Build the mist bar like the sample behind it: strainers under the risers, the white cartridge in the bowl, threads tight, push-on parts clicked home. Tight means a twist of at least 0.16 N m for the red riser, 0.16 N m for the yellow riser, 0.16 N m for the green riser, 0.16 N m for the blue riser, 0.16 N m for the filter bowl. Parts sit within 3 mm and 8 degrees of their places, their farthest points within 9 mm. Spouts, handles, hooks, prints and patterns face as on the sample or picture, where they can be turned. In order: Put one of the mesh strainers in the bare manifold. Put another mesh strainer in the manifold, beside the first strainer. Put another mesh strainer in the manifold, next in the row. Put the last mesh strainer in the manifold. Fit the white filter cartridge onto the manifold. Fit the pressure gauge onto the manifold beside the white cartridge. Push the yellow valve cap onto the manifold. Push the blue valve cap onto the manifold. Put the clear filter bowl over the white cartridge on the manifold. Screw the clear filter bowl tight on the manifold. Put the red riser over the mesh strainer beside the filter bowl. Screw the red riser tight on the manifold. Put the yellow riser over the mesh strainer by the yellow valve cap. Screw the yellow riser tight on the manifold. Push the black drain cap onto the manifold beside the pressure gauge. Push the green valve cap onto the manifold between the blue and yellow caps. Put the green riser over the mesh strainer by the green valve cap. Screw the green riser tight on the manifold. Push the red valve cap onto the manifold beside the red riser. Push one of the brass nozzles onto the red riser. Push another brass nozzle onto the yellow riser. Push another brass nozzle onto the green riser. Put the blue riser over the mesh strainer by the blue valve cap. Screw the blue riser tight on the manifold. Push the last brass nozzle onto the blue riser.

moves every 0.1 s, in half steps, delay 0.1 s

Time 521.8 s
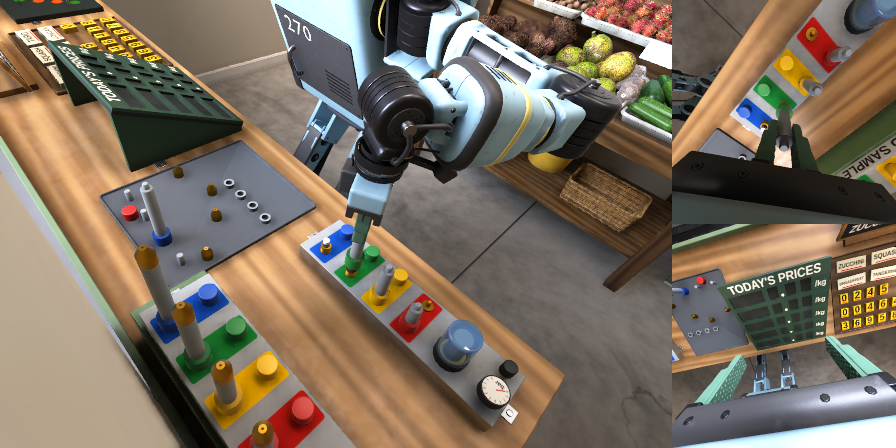C547 R408551461500600499432500573110e391532528 L525608347499600500471500404019e597565374

L500512500
L500512500
L500512500
L500512500
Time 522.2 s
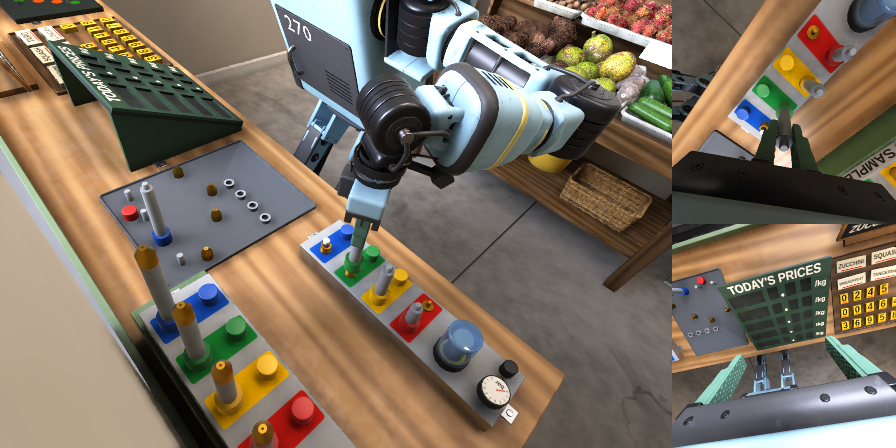C547 R408551461500600499432500573110e391532528 L525610347499600500471500404019e597565374

L500512500
L500512500
L500512500
L500508500
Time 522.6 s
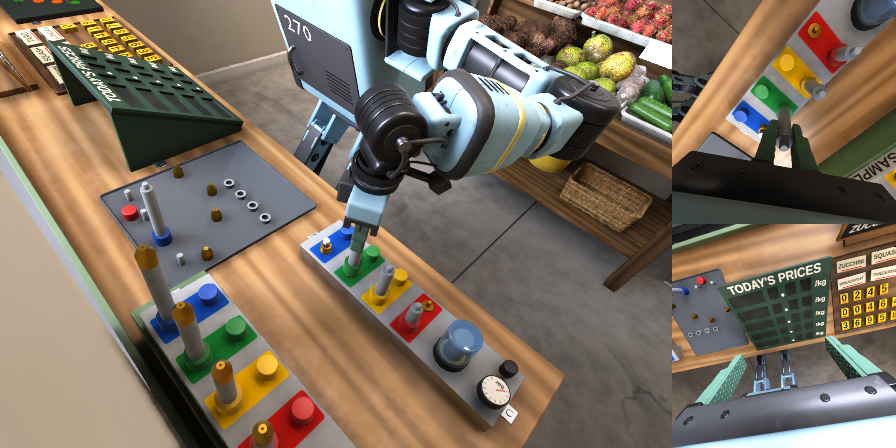C547 R408551461500600499432500573110e390532528 L525613347499600500471500404019e597566374

L500504500
hold
hold
L500502500500528500500
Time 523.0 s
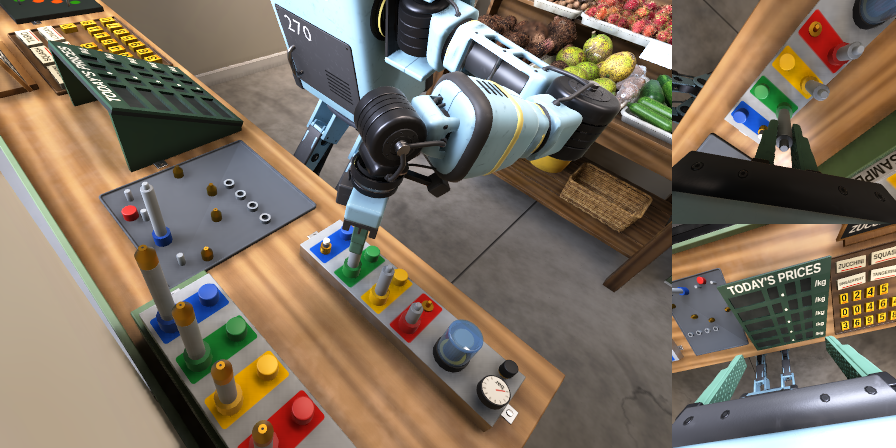C547 R408551461500600499432500573110e390532528 L525614347499600500471500404019e597566374

L500502500500558500500
L500502500500584500500
L500502500500600500500
L500502500500606500500
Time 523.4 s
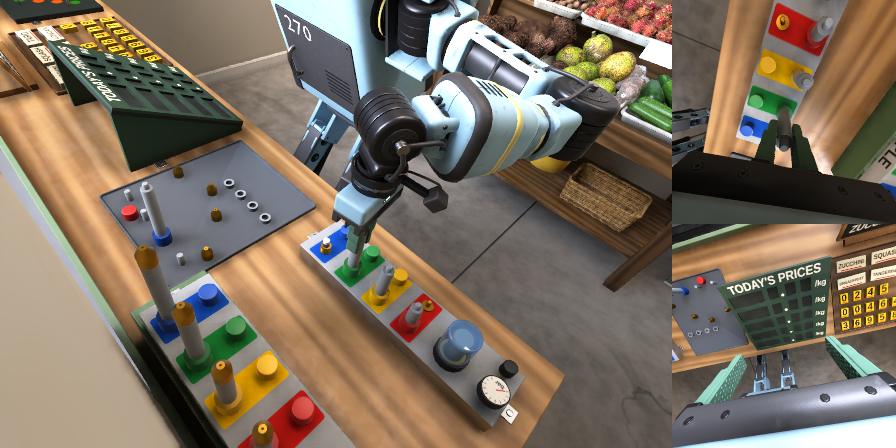C547 R408551461500600499432500573110e390532528 L525614347499600500431500427019e597566374

L500502500500608500500
L500502500500608500500
L500502500500608500500
L500502500500608500500e503492499
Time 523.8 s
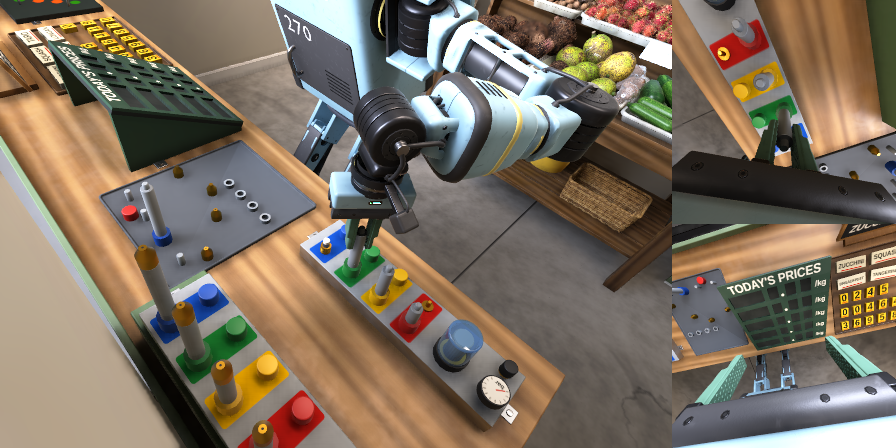C547 R408551461500600499432500573110e390532528 L525614347499600500400499508019e597566374

L500502500500608500500
L500502500500608500500
L498502499500608500500
L498502499500608500500
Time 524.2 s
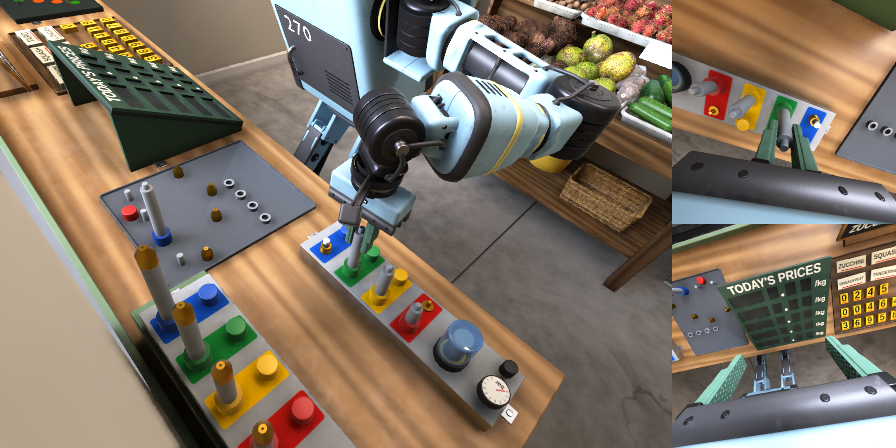C547 R408551461500600499432500573110e390532528 L525614347499600500429500570019e597565374

L500502500500602500500
L500502500500578500500
L500502500502552501500
L498502499502538501500
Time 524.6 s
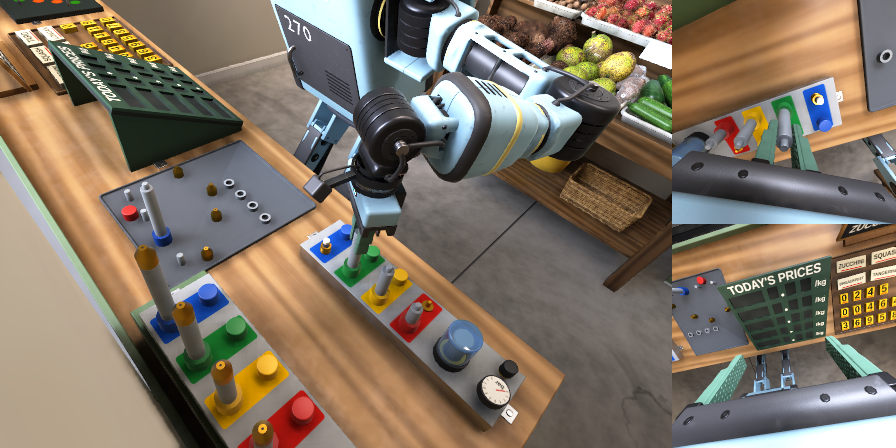C547 R408551461500600499432500573110e390532528 L525614347499600500486500599019e597566374

L497502501500536500500
L497502501500536500500
L499502502502540501500
L499502502502564501500
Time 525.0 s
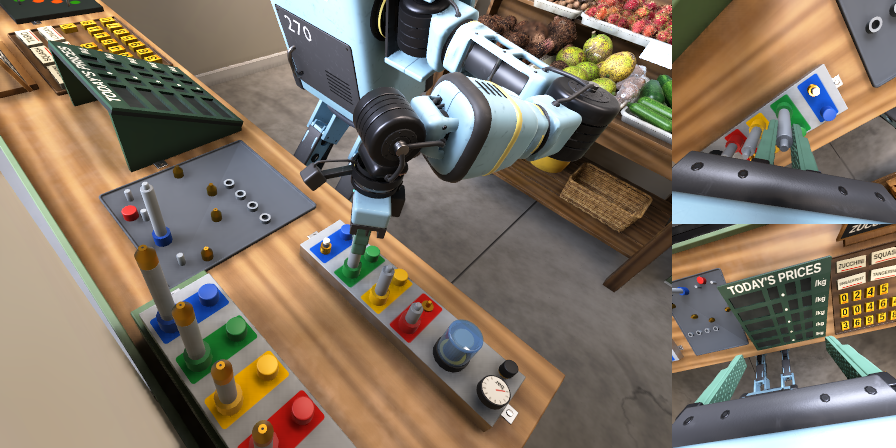C547 R408551461500600499432500573110e391532528 L525614347499600500517500599019e597566374

L499502502500592500500
L499502502502606501500
L499502502502608501500
L499502502502608501500
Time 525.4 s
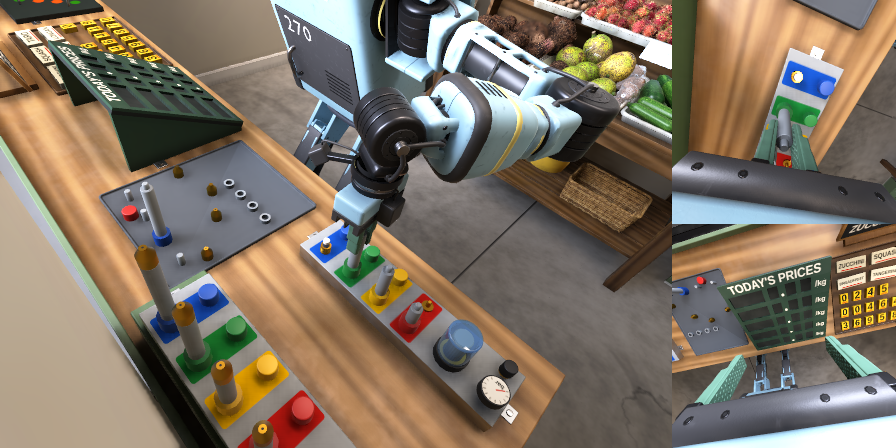C547 R408551461500600499432500573110e390532528 L525614347499600500578501563019e597566374

L499502502502608501500
L499502502502608501500e498496499
L499502502500608500500
L499502502500608500500
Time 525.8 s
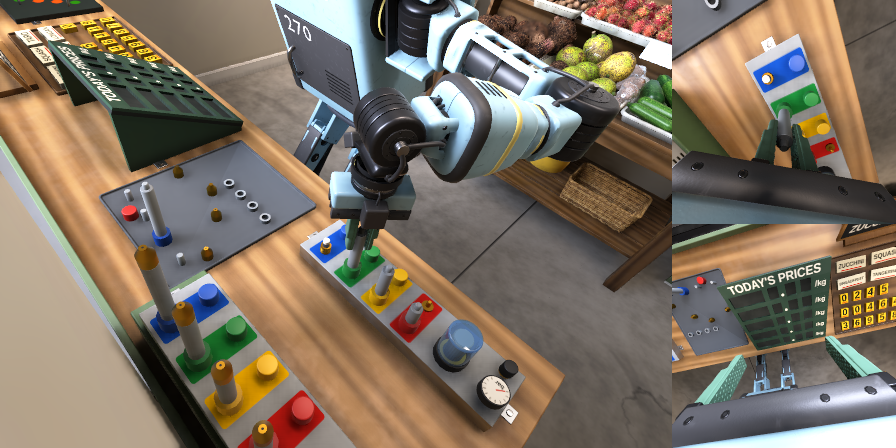C547 R408551461499600499432500573110e391532528 L525614347499600500600501498019e597566374

L499502502502604501500
L499502502500592500500
L499502502500574500510
L500502500500542500508
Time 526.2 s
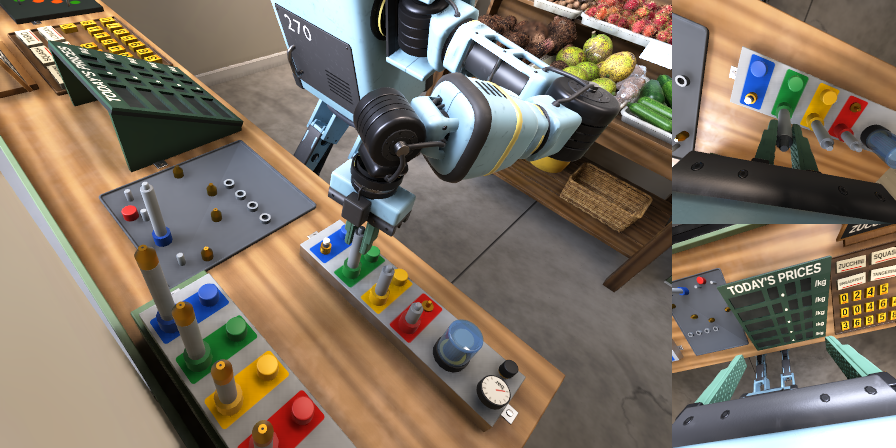C547 R408551461500600499432500573110e390532528 L525614347499600500574501433019e597566374

L500502500500516500500
hold
L500498500500494500500
L500498500500470500500
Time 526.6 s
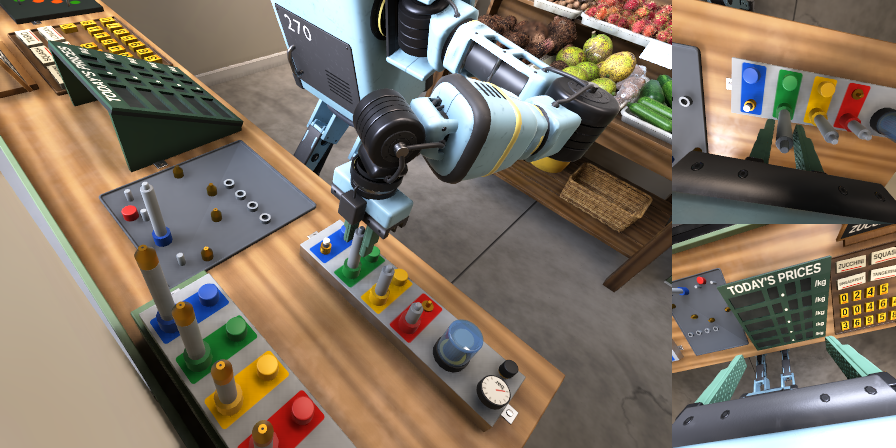C547 R408551461500600499432500573110e390532528 L525614347499600500565501424027e597566374

L500500500500442500500
L500500500500416500500
L500500500500398500500
L500500500500392500500e501492498
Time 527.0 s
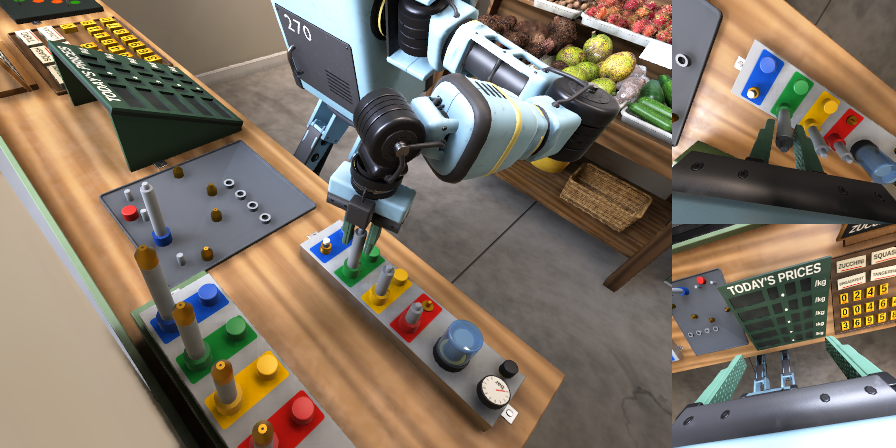C547 R408551461500600499432500573110e391532528 L525614347499600500596501473027e597566374

L500500500500390500500
L500500500500390500500
L502502501502390501500
L500500500500390500500
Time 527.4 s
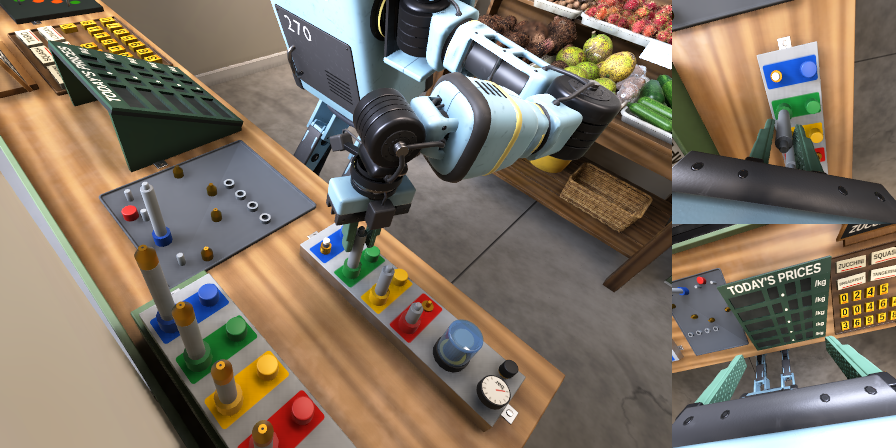C547 R408551461500600499432500573110e390532528 L525614347499600500591501542027e597565374

L500500500500390500500
L500500500501390498500
L500500500500390500500
L498500499500390500500
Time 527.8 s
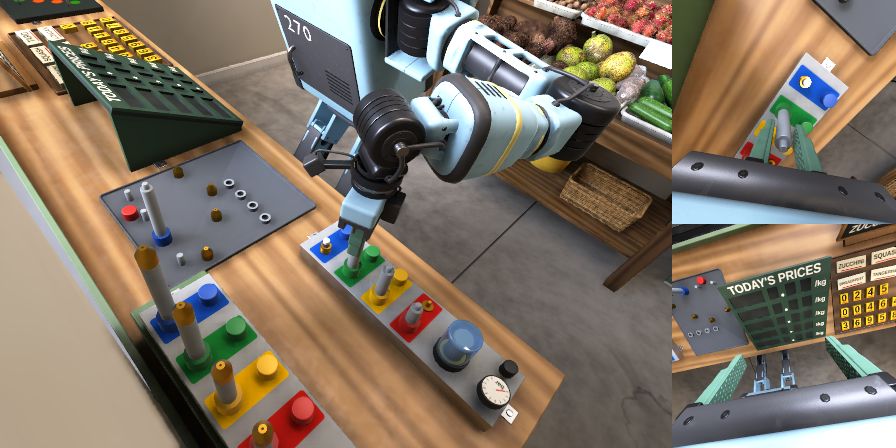C547 R408551461500600499432500573110e391532528 L525614347499600500522500597027e597566374

L500500500500390500500
L500500500500390500500
L500500500500390500500
L500500500500390500500
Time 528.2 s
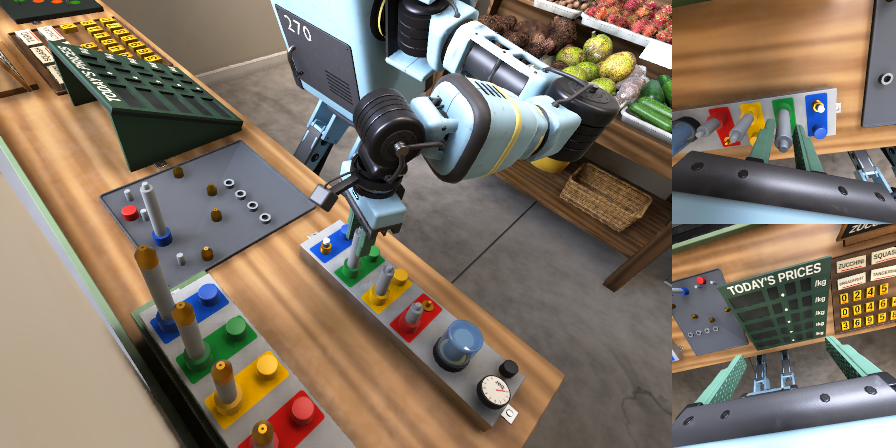C547 R408551461500600499432500573110e390532528 L525614347499600500445500583027e597566374

L500500500500390500500
L500500500500390500500e501490498
L500500500500390500500
L500498500500390500500
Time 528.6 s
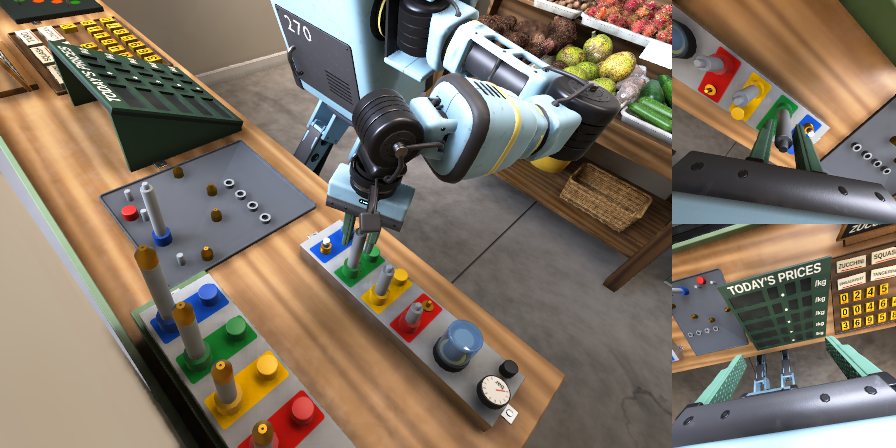C547 R408551461500600499432500573110e390532528 L525614347499600500401499517027e597565374

L502502501502390501500
L500500500500390500500
L500500500500390500500
L500500500500390500500
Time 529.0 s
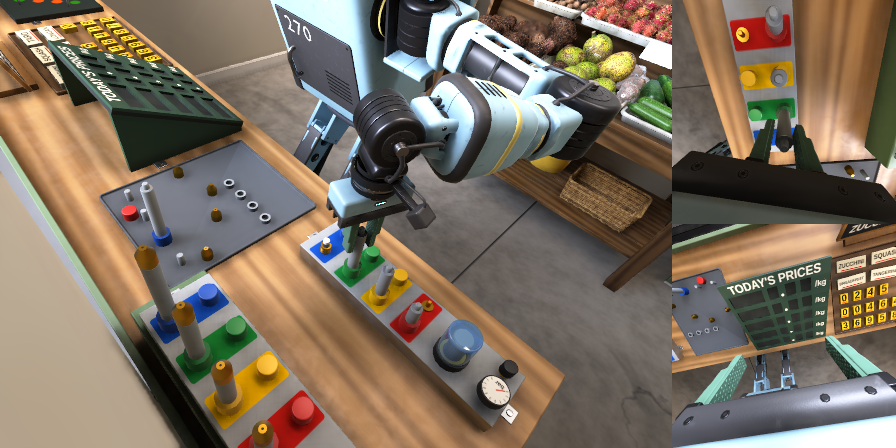C547 R408551461500600499432500573110e391532528 L525614347499600500420500440027e597566374

L500500500500392500500
L500500500500406500500
L500500500500426500500
L500500500500458500500
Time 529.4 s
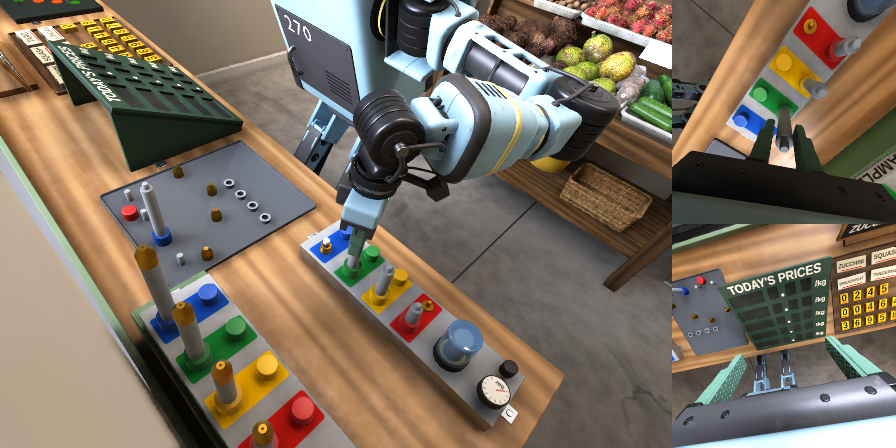C547 R408551461500600499432500573110e391532528 L525614347499600500476500403027e597566374

L500500500500484500500
hold
L500500500500500500484
hold
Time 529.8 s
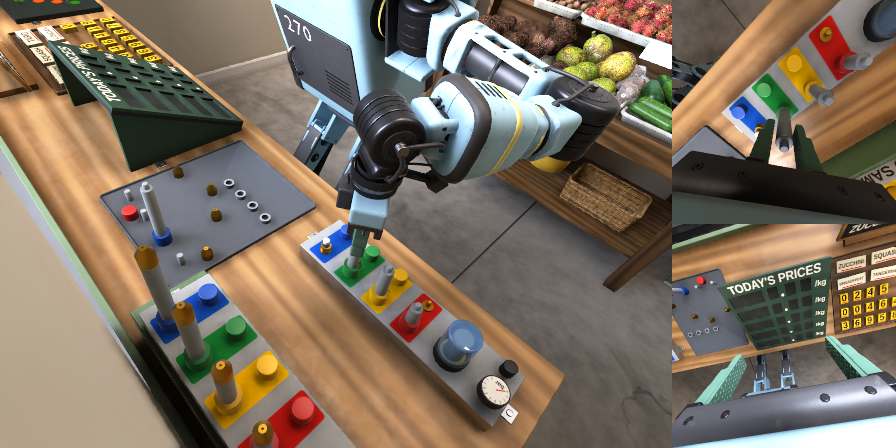C547 R408551461500600499432500573110e391532528 L525614347499600500483500401027e597566374

hold
hold
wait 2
L500500500500530500500
L500500500500562500500
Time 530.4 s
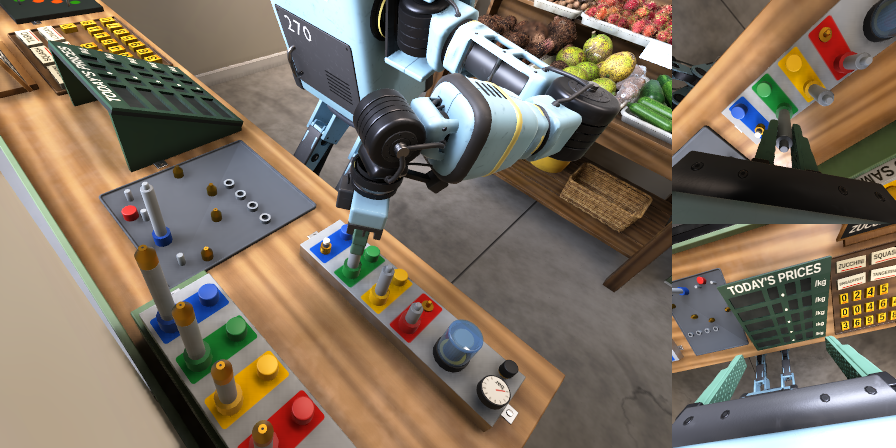C547 R408551461500600499432500573110e391532528 L525614347499600500481500402019e597566374

L500500500500586500500
L500500500500602500500
L500500500500608500500
L500500500500610500500
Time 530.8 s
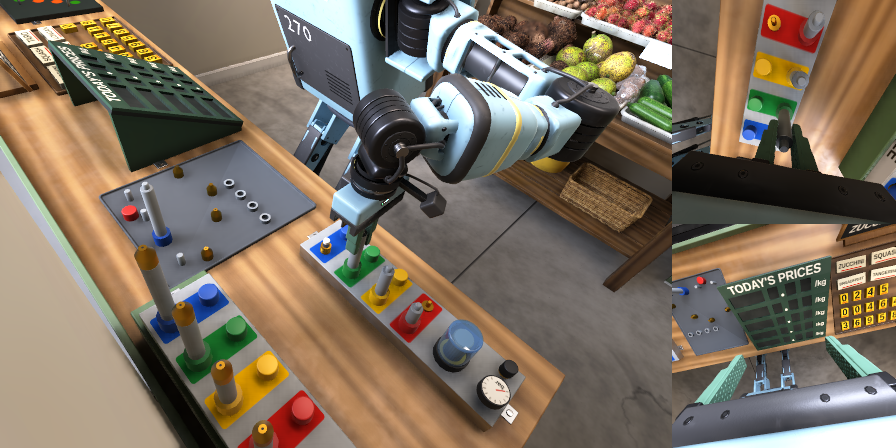C547 R408551461500600499432500573110e390532528 L525614347499600500418500442019e597566374

L500500500500610500500
L500500500500610500500e500496500
L500500500500610500500
L500500500500610500500
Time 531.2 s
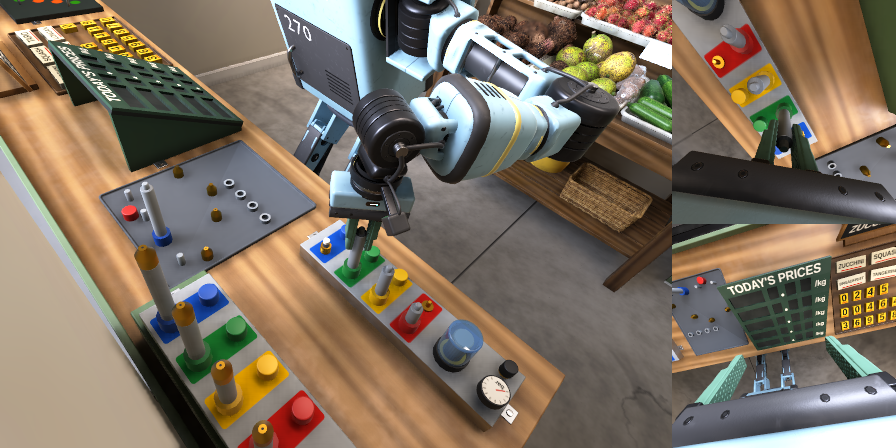C547 R408551461499600499432500573110e391532528 L525614347499600500402499520019e597566374

L500500500500610500500
L500500500502610501500
L500500500502610501500
L500500500500610500500
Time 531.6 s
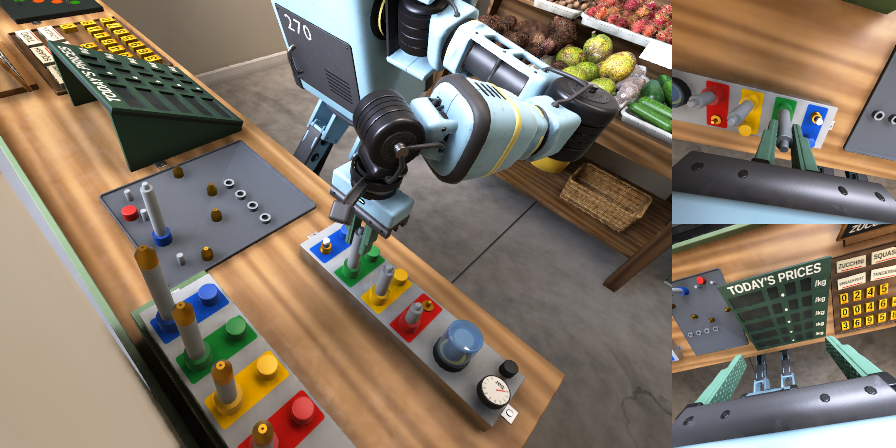C547 R408551461500600499432500573110e391532528 L525614347499600500447500585019e597566374

L499500502500610500500
L500500500502610501500
L500500500502612501500e501492498
L499500502500612500500
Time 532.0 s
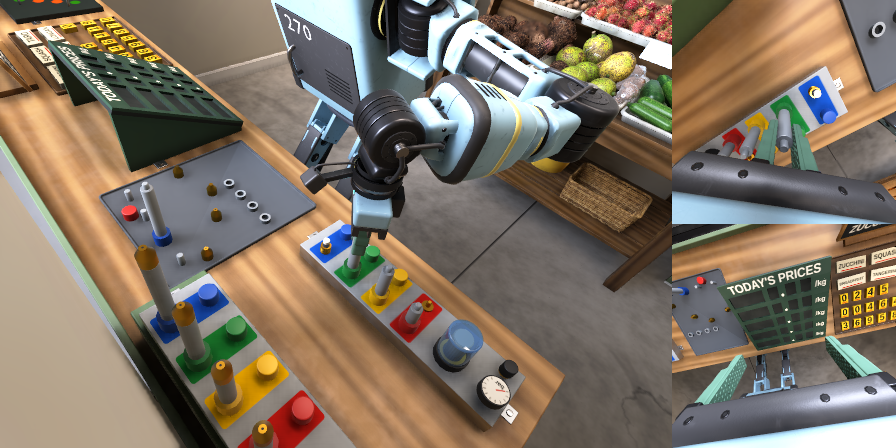C547 R408551461500600499432500573110e390532528 L525615347499600500525500597019e597566374

L499500502500610500500
L500500500502610501500
L500500500500610500500
L499500502500610500500
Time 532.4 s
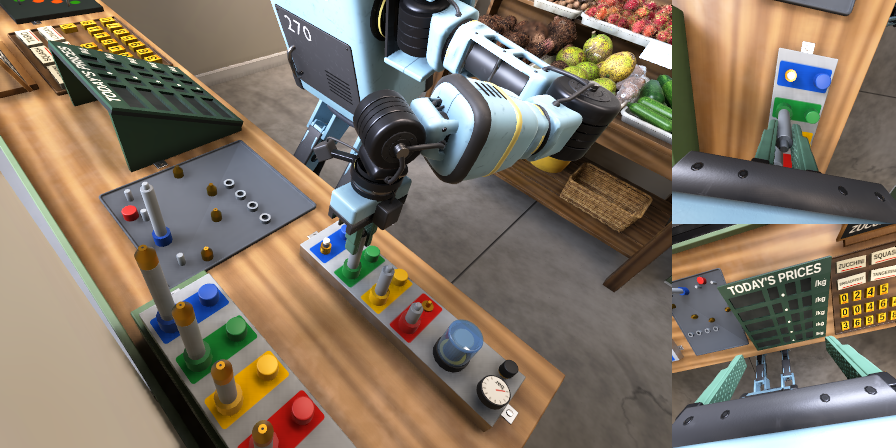C547 R408551461500600499432500573110e391532528 L525615347499600500588501548019e597566374

L500500500500610500500
L499500502500610500500
L500500500500610500500
L500500500500608500500
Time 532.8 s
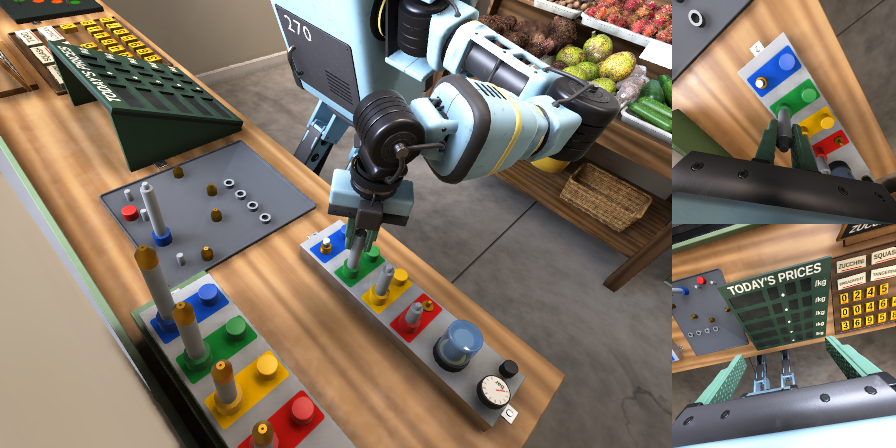C547 R408551461500600499432500573110e390532528 L525615347499600500595501470019e597566374

L500500500500594500500
L500500500500576500510
L500500500500544500508
L500500500500516500500
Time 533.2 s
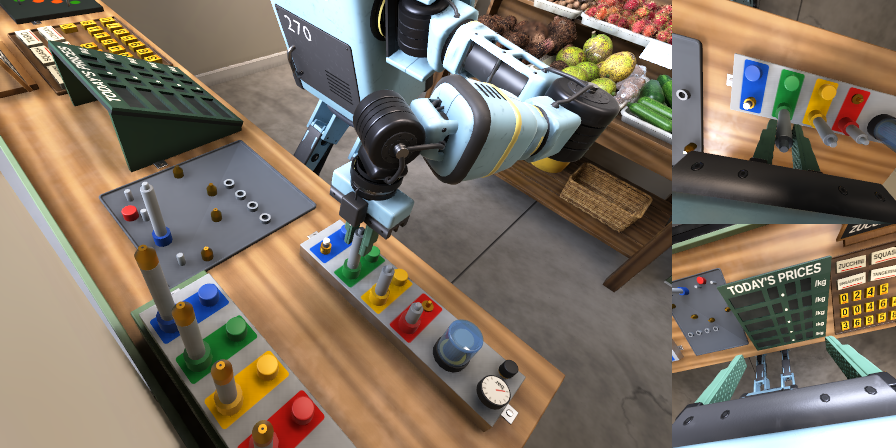C547 R408551461500600499432500573110e390532528 L525615347499600500566501424027e597566374

hold
L500500500500494500500
L500500500500470500500
L500500500500442500500
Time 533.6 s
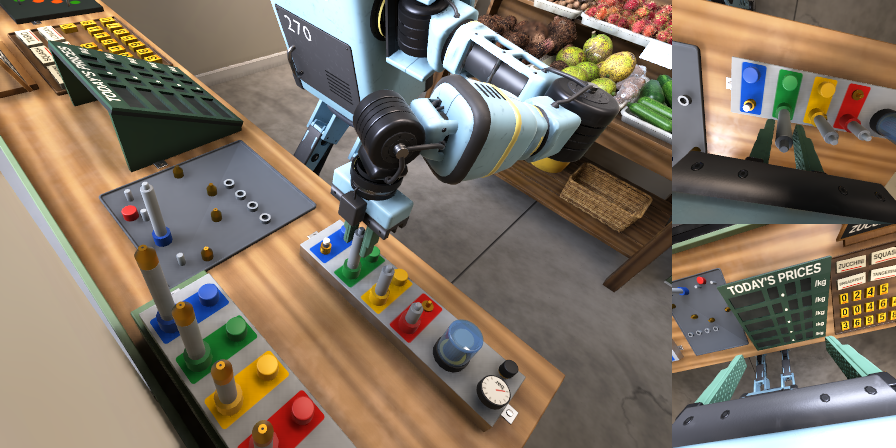C547 R408551461500600499432500573110e390532528 L525615347499600500571501430027e597566374

L500500500500416500500
L500500500500398500500e501490498
L500500500500392500500
L500498500500390500500
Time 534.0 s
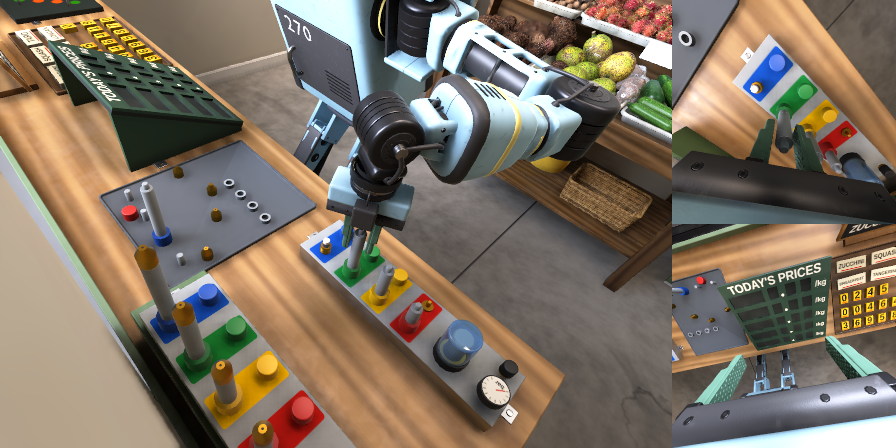C547 R408551461500600499432500573110e390532528 L525615347499600500600501492027e597565374

L501500503500390500500
L500500500500390500500
L500500500500390500500
L500500500500390500500
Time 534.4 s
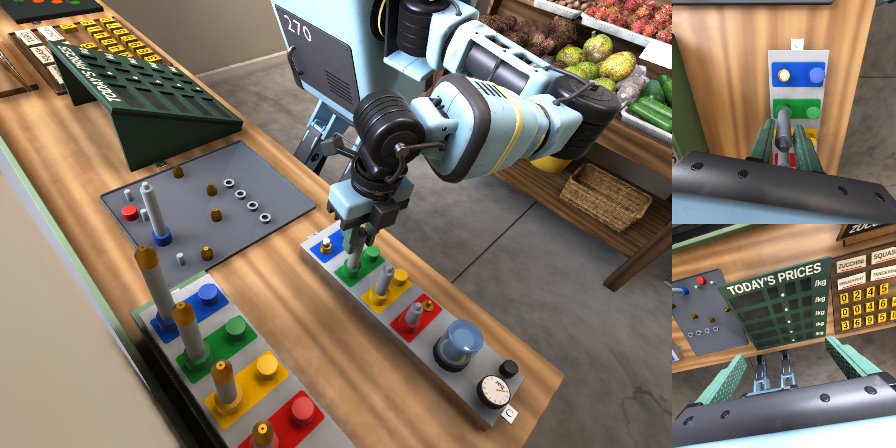C547 R408551461500600499432500573110e390532528 L525615347499600500574501567027e597566374

L500500500500390500500
L500500500500390500500
L500500500500390500500
L500500500500390500500
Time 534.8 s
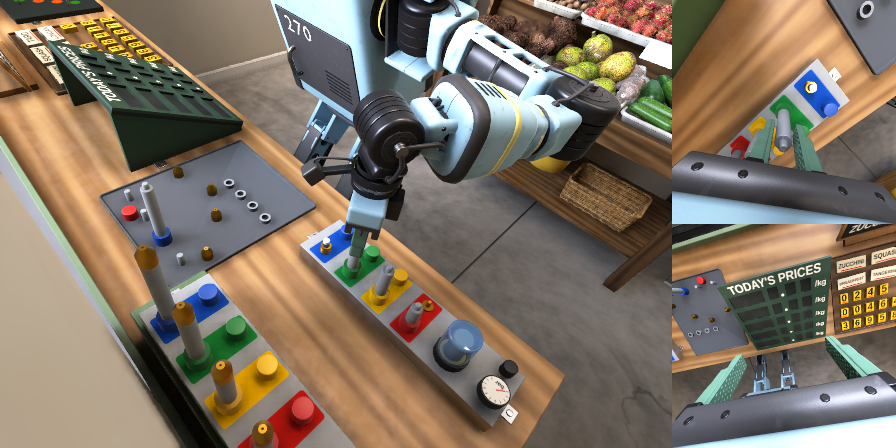C547 R408551461500600499432500573110e391532528 L525615347499600500503500600027e597566374

L500500500502390501500
L500500500502390501500
L500500500500390500500
L500500500500390500500
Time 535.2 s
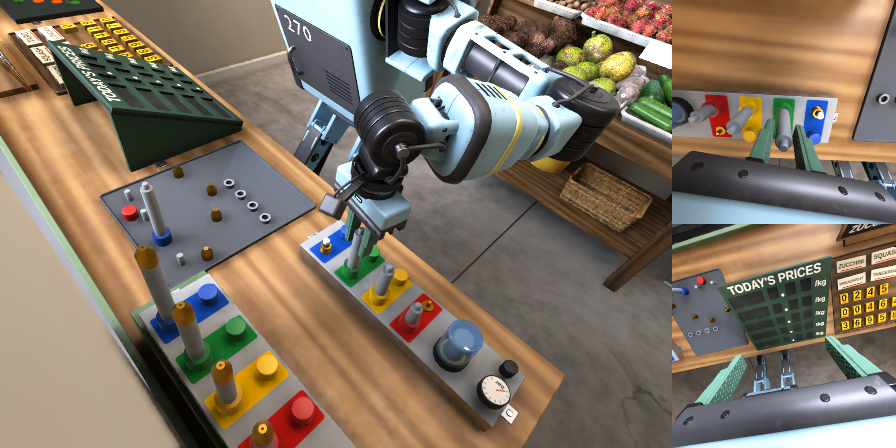C547 R408551461500600499432500573110e391532528 L525615347499600500429499571027e597566374

L500500500500390500500
L500500500500390500500e496496498
L500500500500390500500
L500500500500390500500
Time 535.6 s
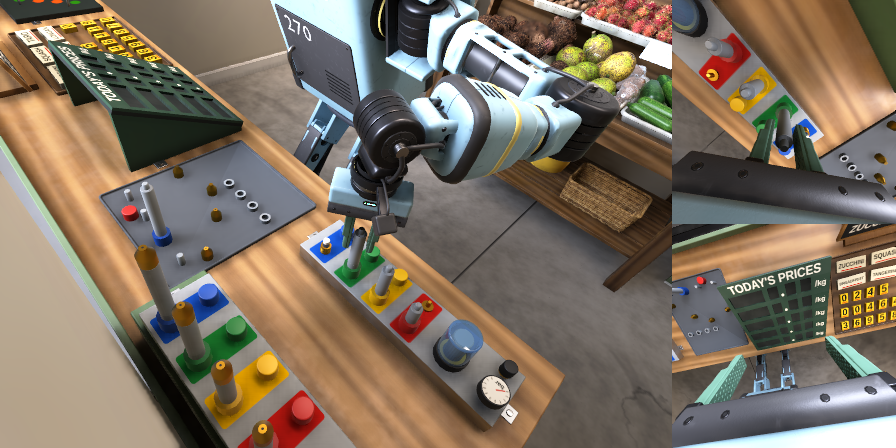C547 R408551461499600499432500573110e391532528 L525615347499600500400499497027e597566374

L500502500500390500500
L498500499500392500500
L500500500500392500500
L500500500500392500500
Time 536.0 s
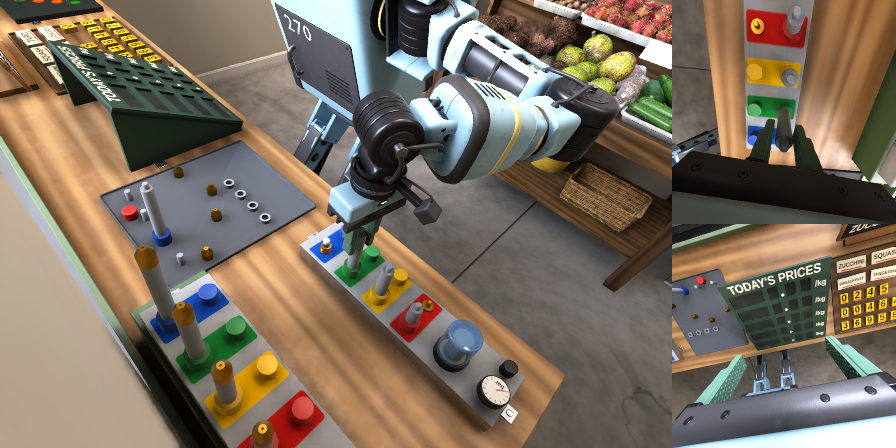C547 R408551461500600499432500573110e390532528 L525615347499600500433499426027e597566374

L500500500500406500500
L500500500500424500500e501492498
L500500500500456500500
hold
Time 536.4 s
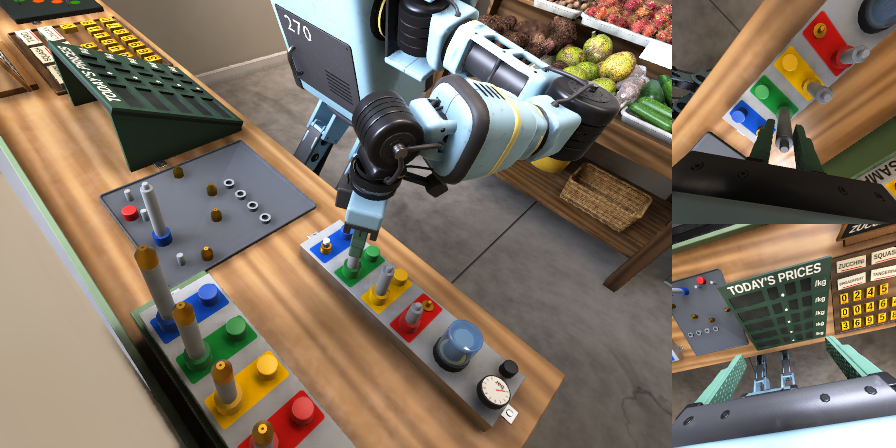C547 R408552461500600499432500573110e390532528 L525615347499600500480500402027e597566374

hold
L500500500500500500484
hold
hold
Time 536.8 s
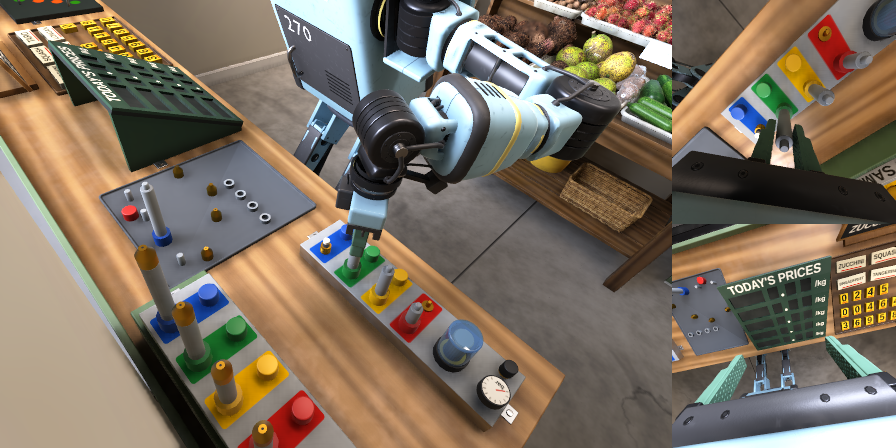C547 R408551461500600499432500573110e390532528 L525615347499600500483500402019e597565374

hold
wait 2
L500500500500530500500
L500500500500562500500
L500500500500586500500
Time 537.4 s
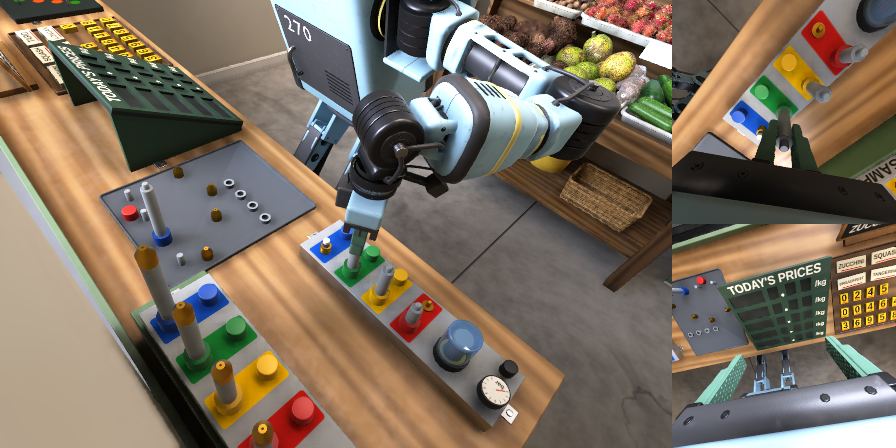C547 R408551461500600499432500573110e390532528 L525615347499600500461500408019e597566374

L500500500500600500500
L500500500500608500500
L500500500500610500500
L500500500500610500500
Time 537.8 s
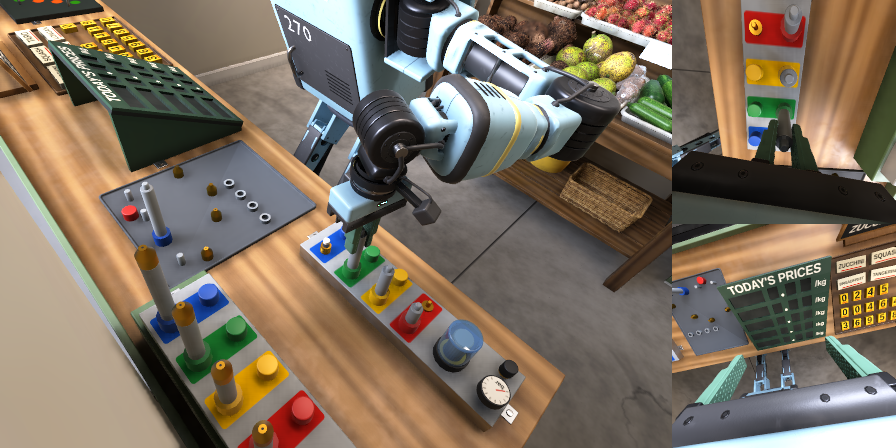C547 R408551461500600499432500573110e390532528 L525615347499600500408499461019e597566374

L500500500500610500500
L500500500500610500500
L500500500500610500500
L500500500500610500500
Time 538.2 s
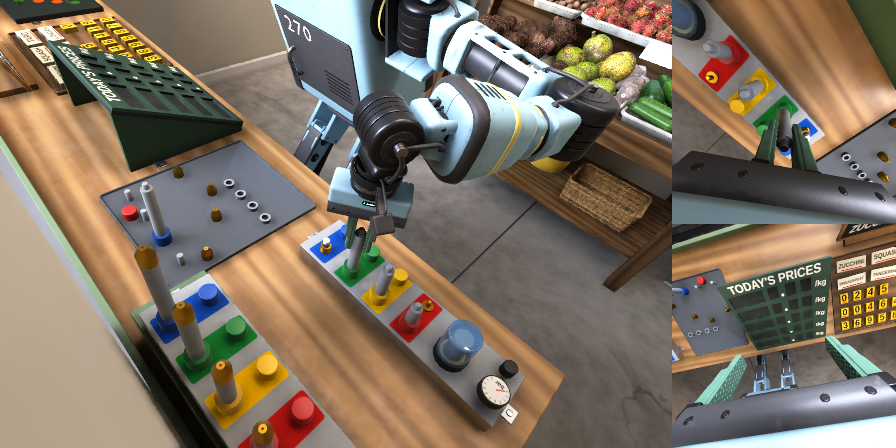C547 R408551461500600499432500573110e390532528 L525615347499600500405499530019e597566374

L500500500500610500500
L500500500500610500500
L500500500500610500500e498496499
L500500500500610500500
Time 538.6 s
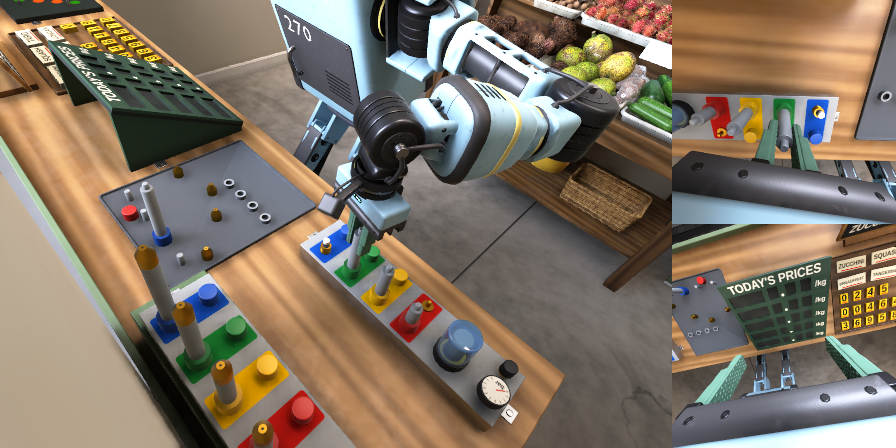C547 R408551461500600499432500573110e391532528 L525615347499600500465500594019e597566374

L500500500500612500500
L499500502500610500500
L499500502500610500500
L499500502500610500500
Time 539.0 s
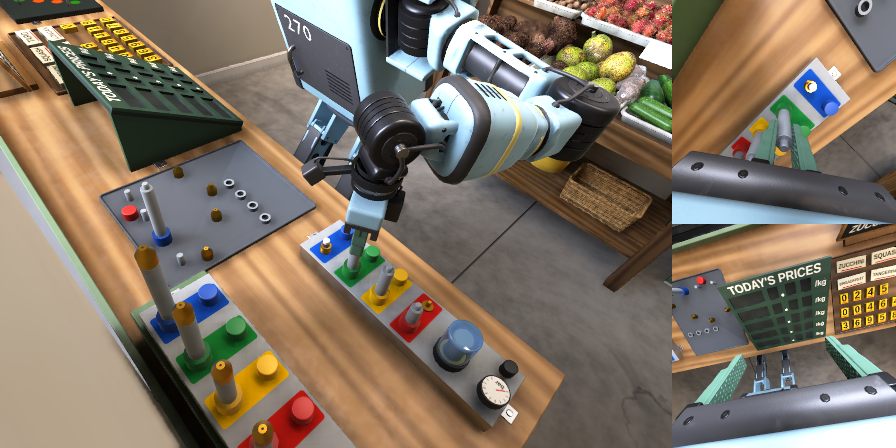C547 R408551461500600499432500573110e391532528 L525615347499600500544501590019e597566374

L499500502500610500500
L499500502500610500500
L499500502500610500500e501492498
L499500502500612500500
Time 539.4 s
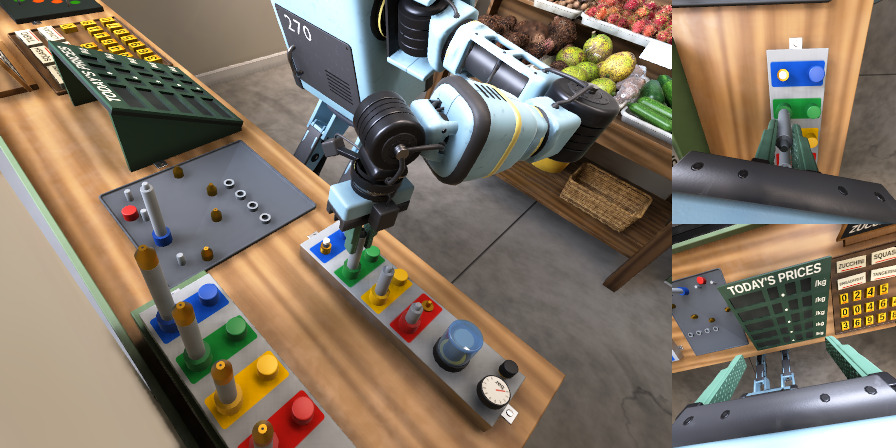C547 R408551461500600499432500573110e390532528 L525615347499600500596501530019e597566374

L499500502500612500500
L499500502500610500500
L499500502500608500500
L499500502500594500500
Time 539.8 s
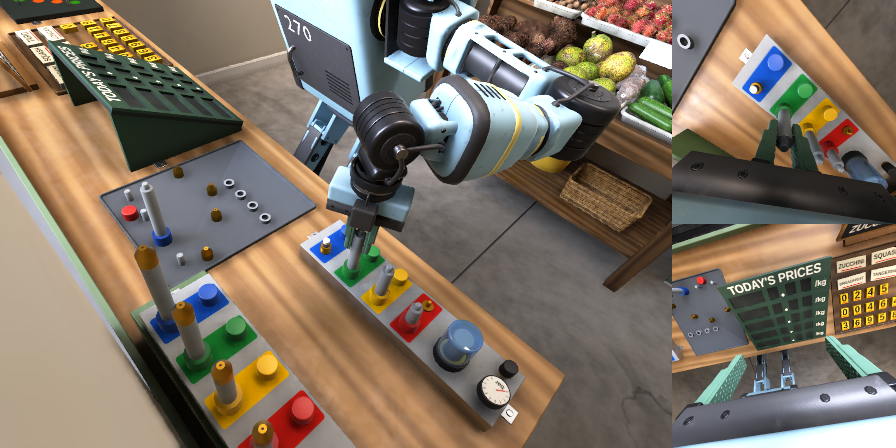C547 R408551461500600499432500573110e390532528 L525615347499600500592501460019e597566374

L500500500500574500510
L500500500500544500508
hold
hold
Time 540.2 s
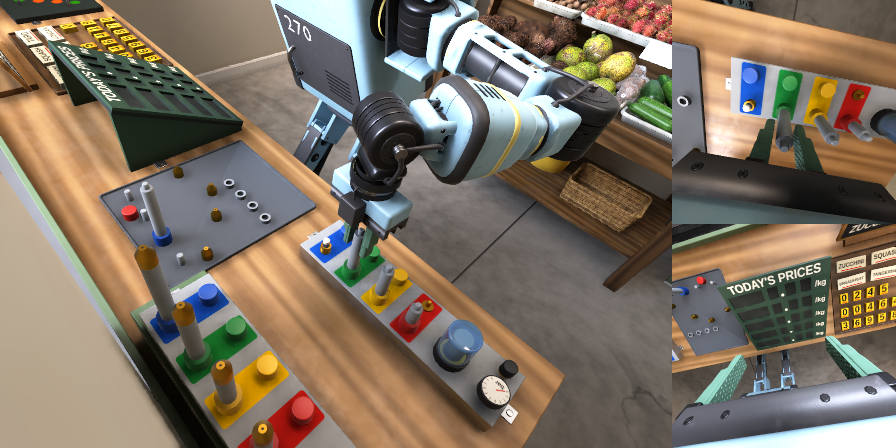C547 R408551461500600499432500573110e391532528 L525615347499600500565501424027e597566374

L500500500500494500500
L500500500500470500500
L500500500500442500500
L500500500500416500500
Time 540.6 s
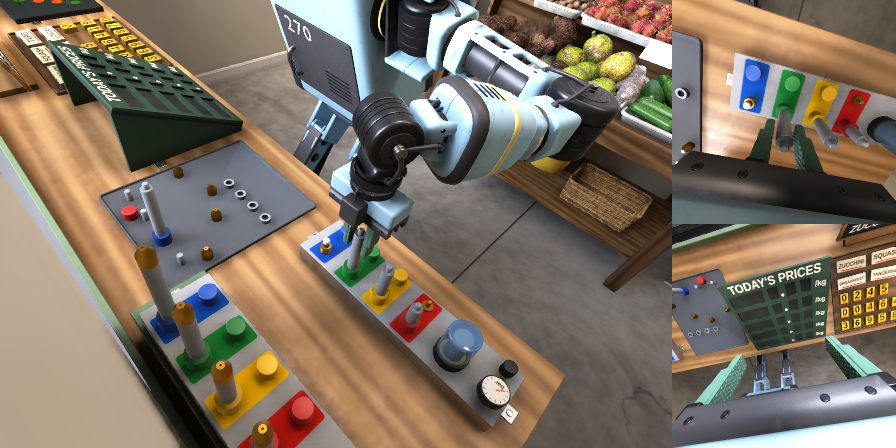C547 R408551461500600499432500573110e390532528 L525615347499600500580501439027e597566374

L500500500500400500500
L500500500500394500500
L500500500500392500500
L500500500500392500500
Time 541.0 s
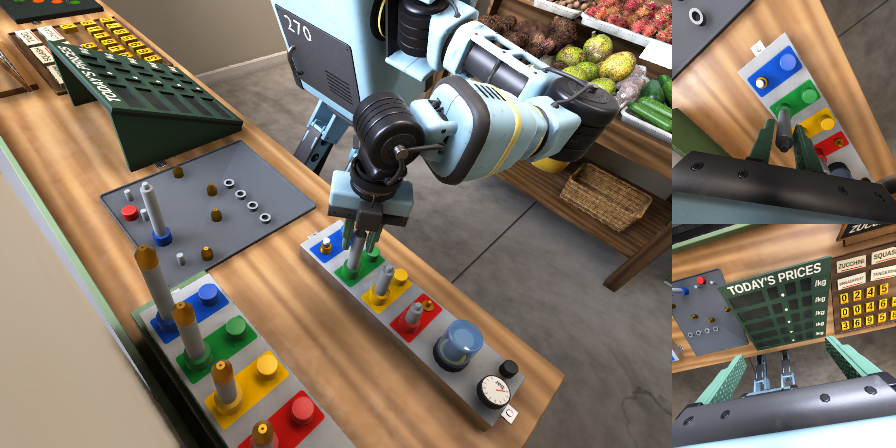C547 R408551461500600499432500573110e390532528 L525615347499600500599501511027e597566374

L500500500500392500500
L500500500500390500500
L500500500500390500500e498496499
L500500500500392500500
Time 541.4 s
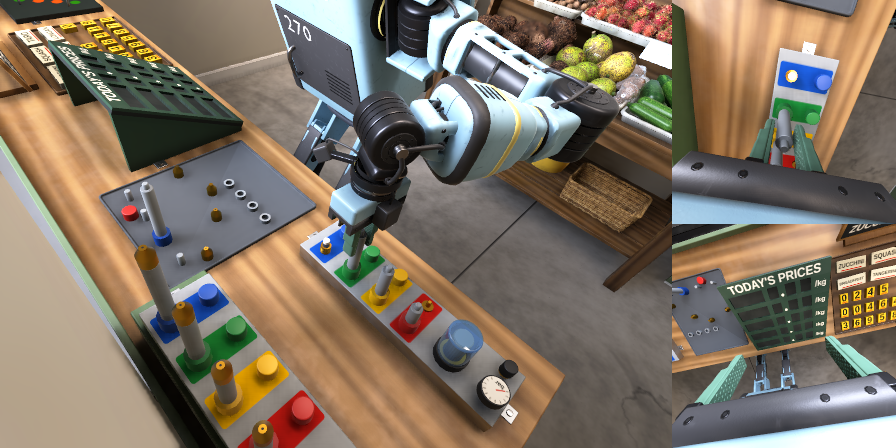C547 R408551461500600499432500573110e390532528 L525615347499600500568501573027e597567374

L500498500500392500500
L502500501501390498500
L500500500500390500500
L500500500500392500500
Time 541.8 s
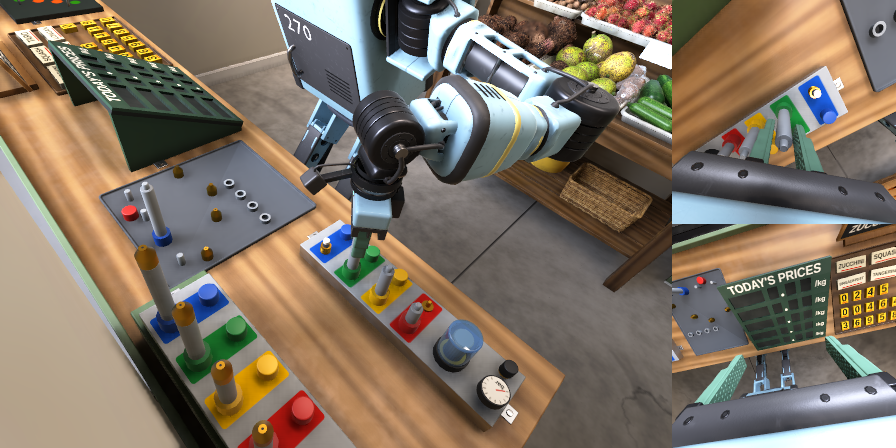C547 R408551461500600499432500573110e390532528 L525615347499600500485500599027e597566374

L500500500500392500500
L500500500500390500500
L500500500500390500500e501492498
L500500500500392500500
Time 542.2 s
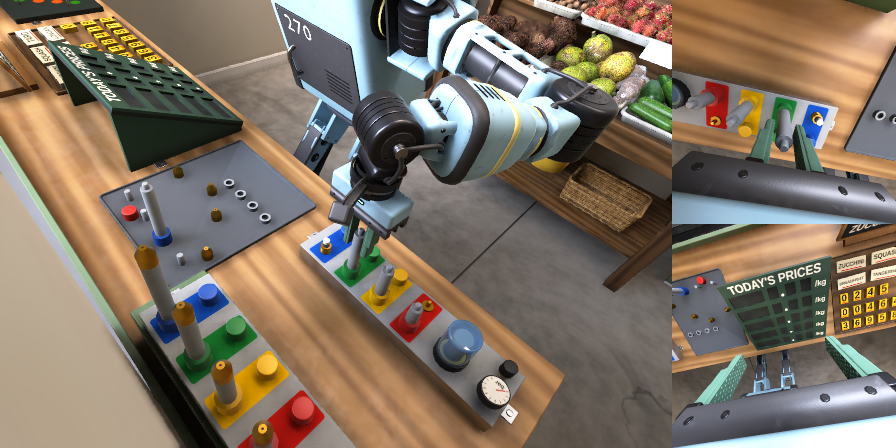C547 R408551461500600499432500573110e390532528 L525615347499600500424500565027e597567374

L500500500500392500500
L500500500500390500500
L500500500500394500500
L500500500500408500500
